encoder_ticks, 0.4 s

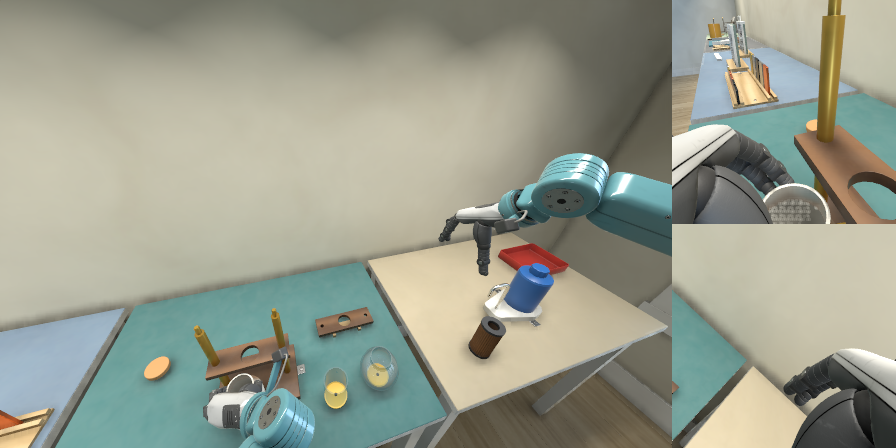R joints 93 89 -76 122 76 -70 36, 432 -398 370, 0 0 -100, 100 0 0, 96, tips 15 -12 123, 21 106 124, 4 106 125. L joints 12 2 -50 103 -47 -109 137, 409 119 114, 62 0 -79, -1 -100 0, 51, tips 15 -12 124, 21 -78 125, 4 -79 125. Torso joints 367. Base. Camera 135 -24 685, 82 -23 -53, -27 -96 0
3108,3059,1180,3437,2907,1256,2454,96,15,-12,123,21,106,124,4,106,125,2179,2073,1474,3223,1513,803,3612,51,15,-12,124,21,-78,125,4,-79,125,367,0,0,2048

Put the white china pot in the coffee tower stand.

3107,3060,1180,3437,2907,1258,2454,96,15,-12,123,21,106,124,4,106,125,2222,2034,1462,3134,1537,818,3649,36,16,-31,121,21,-66,123,4,-70,123,368,0,0,2048
